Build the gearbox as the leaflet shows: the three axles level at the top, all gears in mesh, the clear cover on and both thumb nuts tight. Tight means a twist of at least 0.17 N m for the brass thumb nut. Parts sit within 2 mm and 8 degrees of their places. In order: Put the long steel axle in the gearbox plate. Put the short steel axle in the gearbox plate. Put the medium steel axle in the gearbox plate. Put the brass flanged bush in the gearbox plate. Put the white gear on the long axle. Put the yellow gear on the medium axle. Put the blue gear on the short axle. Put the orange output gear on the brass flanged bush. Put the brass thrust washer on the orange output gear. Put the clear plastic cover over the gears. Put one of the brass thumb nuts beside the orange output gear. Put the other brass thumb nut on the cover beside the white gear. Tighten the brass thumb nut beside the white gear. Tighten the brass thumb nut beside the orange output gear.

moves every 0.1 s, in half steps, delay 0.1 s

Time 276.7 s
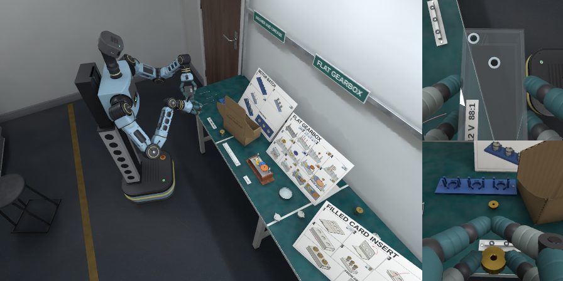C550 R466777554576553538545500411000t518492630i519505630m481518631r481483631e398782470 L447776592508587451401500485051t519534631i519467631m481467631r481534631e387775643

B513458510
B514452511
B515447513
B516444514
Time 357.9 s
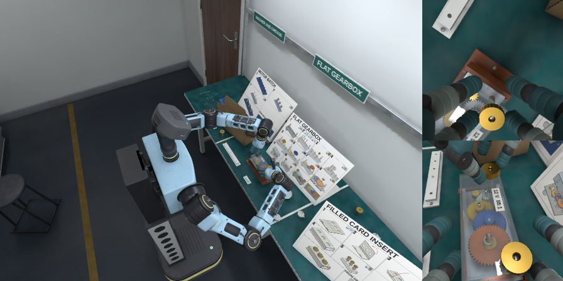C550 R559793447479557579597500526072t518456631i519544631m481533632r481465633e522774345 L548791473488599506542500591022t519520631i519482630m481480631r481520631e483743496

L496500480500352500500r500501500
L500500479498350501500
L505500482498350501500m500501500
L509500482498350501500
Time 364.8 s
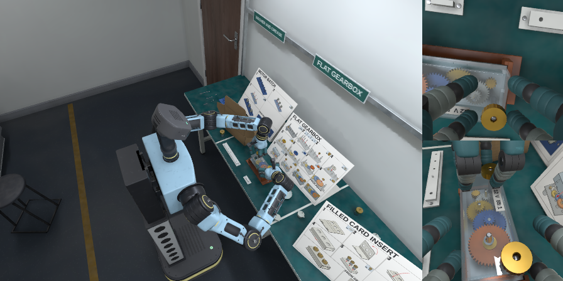C550 R559793447479557579597500526072t518456631i519544631m481533632r481465632e522774345 L549791469489599492439500580025t519521631i519479631m481478631r481521631e482747495

L517500493500348500500m500500501
L518500497500350500500m500501500
L517498501499350498500e490520503
L518500505499350498500
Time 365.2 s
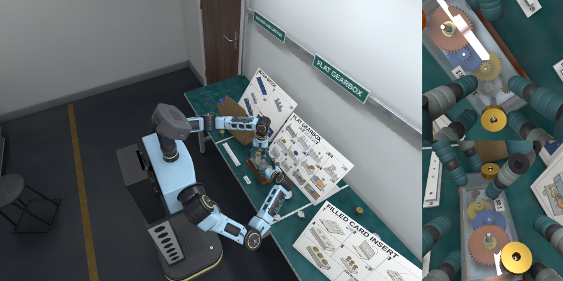C550 R559793447479557579597500526072t518456631i519544631m481533632r481465632e522774345 L552791467498599487401500511025t519521631i519479631m481478632r481521631e480752495

L517500507499350498500
L514500512499350498500
L513500515499350498500r500500501
L510500518499350498500
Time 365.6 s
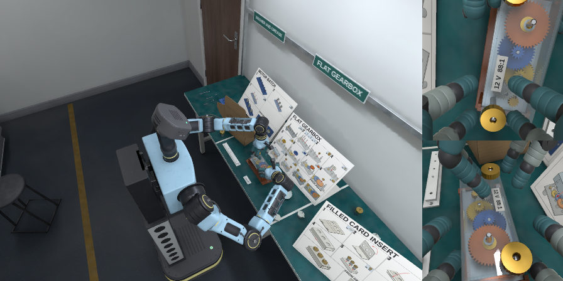C550 R559793447479557579597500526072t518456631i519544631m481533632r481465632e522774345 L555791468509599490423500436025t519521631i519479631m481478631r481521631e479755495

L506500519499348498500
L500500521499348498500e501516483
L496500522499348498500e504514480
L493500519502356499500e505510477
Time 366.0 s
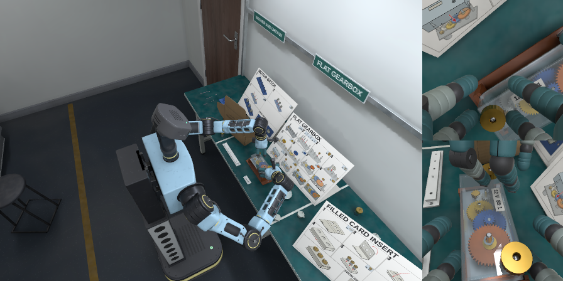C550 R559793447479557579597500526072t518456631i519544631m481533632r481465632e522774345 L556791471513599499494500400026t519521631i519479631m481478631r481520631e478758493

L492500515502394499500
L494500508502438499500r500501500
Lr500502500
hold
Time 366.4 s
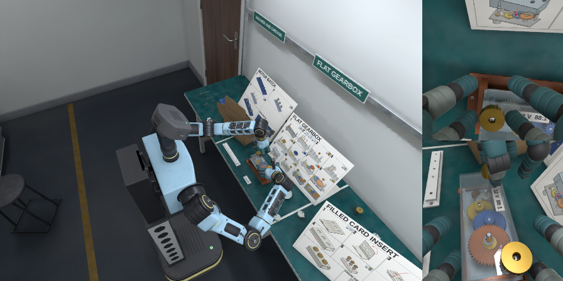C550 R559793447479557579597500526072t518456631i519544631m481533632r481465632e522774345 L556791474512599507554500416025t519521631i519479631m481478631r481520631e479759490

hold
hold
L497500499500506500500t500496500i500505500m500506499r500496500
L499500498500518500500
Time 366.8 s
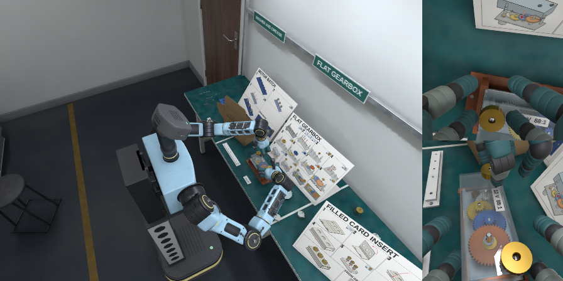C550 R559793447479557579597500526072t518456631i519544631m481533632r481465632e522774345 L556791474511599508557500418025t519521631i519479631m481478631r481521631e479760490

L500500494500556500500t500496500i500505500m500506500r500496500
L503500489500596500500t500496500i500504500m500500499r500496500
L501500483500626500500t500499500i500503499m500504499r500497499
L500500479500642500500t500496498i500507497m500509496r500492497
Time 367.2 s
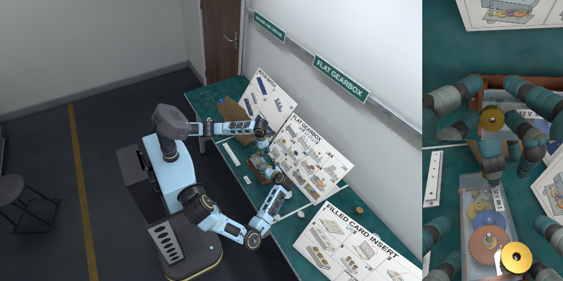C550 R559793447479557579597500526072t518456631i519544631m481533632r481465632e522774345 L556791473513599505537500407016t519516631i519484631m481481632r481519631e479759491

L496500480500648500500t500494497i500512495m500515495r500487495e496480522
L491500480499652498500t500493497i500511495m500515495r500487495e500478521
L488500483499652498500m500514495
L483500485499652498500t500498500i500503499
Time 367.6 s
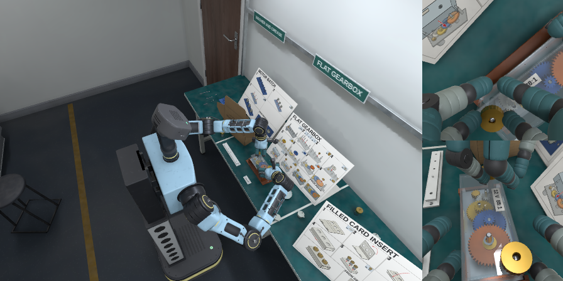C550 R559793447479557579597500526072t518456631i519544631m481533632r481465632e522774345 L556791470512599495462500407000t519510628i519494627m481483631r481517630e479757494

L481500487498650501500
L479500492498650501500t500502501i500498501m500510497r500491497
L478498496498650501500t500499499i500502499m500514495r500487495
L477500501500650500500t500499499
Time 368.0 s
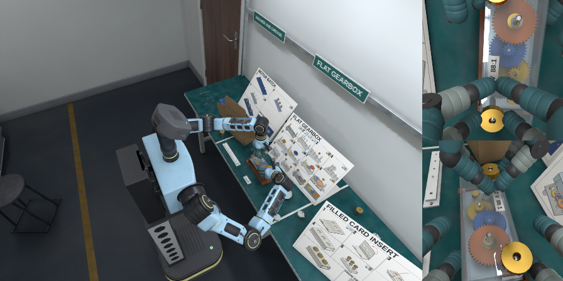C550 R559793447479557579597500526072t518456631i519544631m481533632r481465632e522774345 L553791467505599488407500464000t519510629i519495627m481483631r481517630e479754496

L478500505500652500500
L480500509500652500500
L481498512500652500500
L481498514501650502500m500513495e513468496
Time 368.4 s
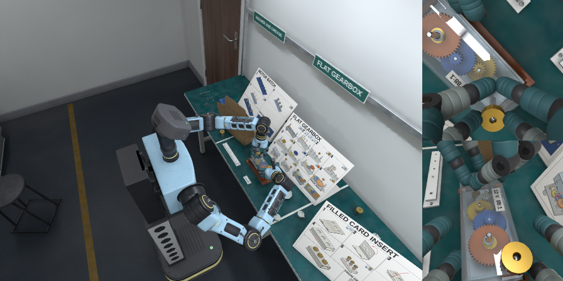C550 R559793447479557579597500526072t518456631i519544631m481533632r481465632e522774345 L550791468493599488414500551000t519510628i519496627m481484630r481517630e481749496

L486500517501650502500
L490500520501650502500
L494498521501652502500
L499500523500652500500
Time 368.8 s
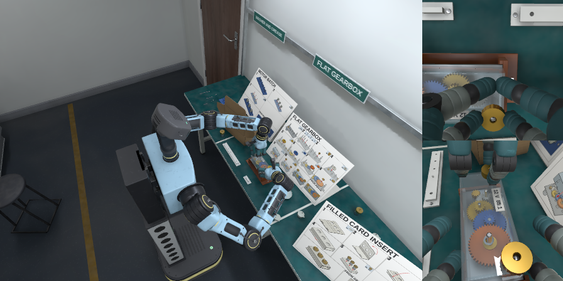C550 R559793447479557579597500526072t518456631i519544631m481533632r481465632e522774345 L548791470487599496468500595000t519510628i519496627m481484630r481518630e482746496

L503500522500652500500
L506500519500644500500
L506500513502606499500
L502500508502562499500
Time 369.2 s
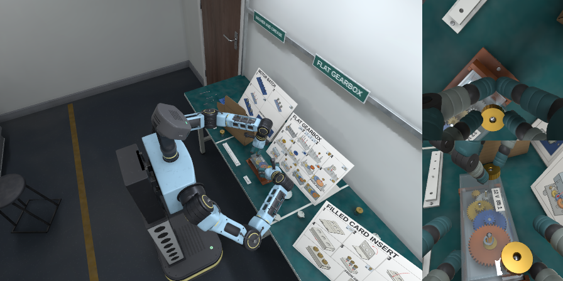C550 R559793447479557579597500526072t518456631i519544631m481533632r481465632e522774345 L548791474488599506546501589000t519510628i519496627m481484630r481517630e483743496

L501500504
hold
hold
hold
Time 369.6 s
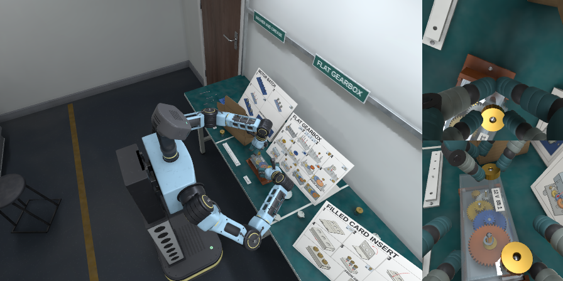C550 R559793447479557579597500526072t518456631i519544631m481533632r481465632e522774345 L549791475490599509568500573000t519510628i519496627m481483630r481517630e483743497

L498500501500494500500r500487495
L497500499500482500500t500502501i500497501m500509497r500491497
L494500494500442500500t500507502i500489503m500502499r500498499
L492500488500400500500t500511503i500484505m500496501r500503501e504504492
